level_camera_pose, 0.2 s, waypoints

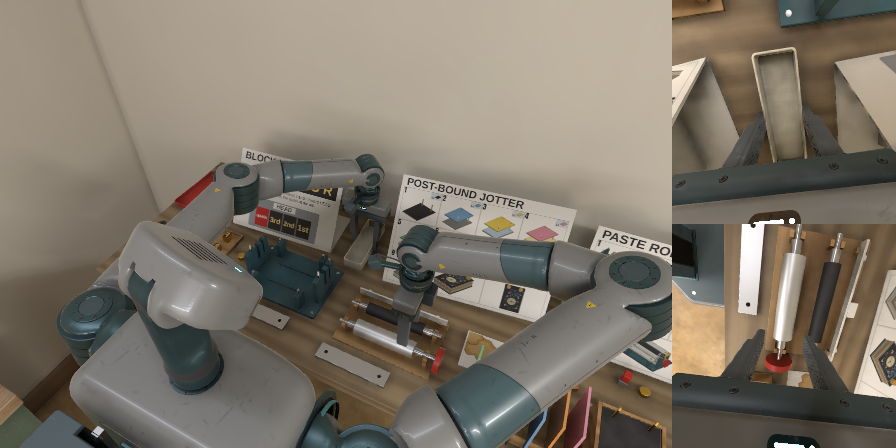R 145 877 589, 0 100 0, 46 0 89, 60. L 67 969 952, 0 100 0, -90 0 44, 55. Base. Camera 992, -1 68 73, 100 2 0
R536719397500600500546500589060 L517742488500600500410500544055 B500500500

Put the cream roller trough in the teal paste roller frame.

R535720398 L517740488500600500410500544048
